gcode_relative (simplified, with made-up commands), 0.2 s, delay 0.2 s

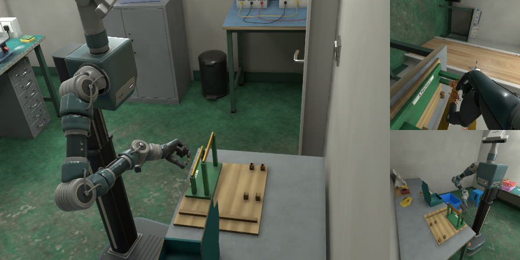R 332 30 891, 85 15 -50, -17 98 0, 19, tips 16 23 107, 17 69 108, 6 45 63, -10 43 56, -22 42 51. Base. Camera 956 -1072 1938, -38 72 -58, 91 40 -10

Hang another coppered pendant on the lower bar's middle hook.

G91 G1 X3.0 Y0.2 Z-1.6 A0.5 B1.6 C1.0 S4.1
